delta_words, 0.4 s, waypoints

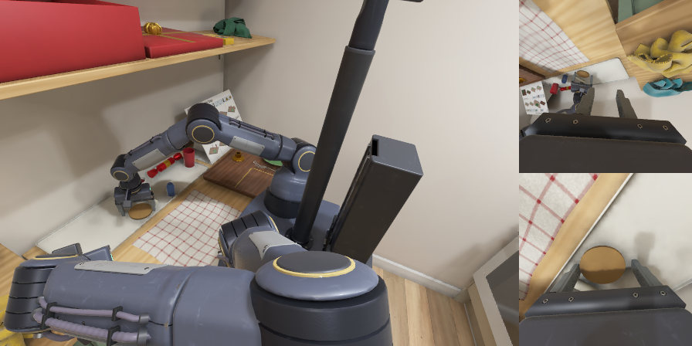R -392 694 647, -5 99 13, -93 0 -36, 95. L -303 462 272, -39 72 58, -83 0 -56, 40. Base. Camera 1472, 6 58 81, 99 -11 0

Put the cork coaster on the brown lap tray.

R up 1 away 1 close 6 L tipaway 0 B501500500
